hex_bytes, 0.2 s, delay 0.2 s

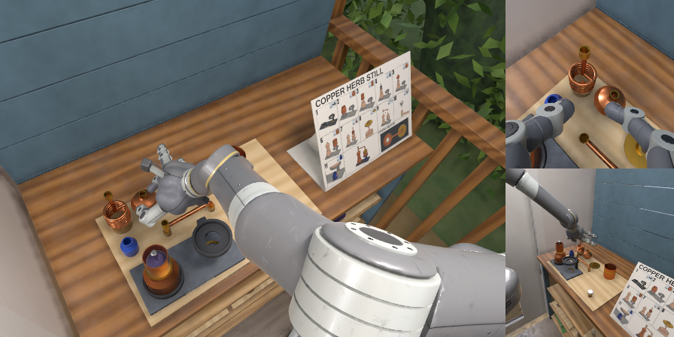R -189 749 436, -65 73 21, 26 -5 96, 36, tips 0 -31 176, 30 124 157, 0 28 178, -30 124 157. Base. Camera 940, 6 81 58, 100 -7 0

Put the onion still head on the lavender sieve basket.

7A590197480C822802C36800800800800800800800800800800800800800800800
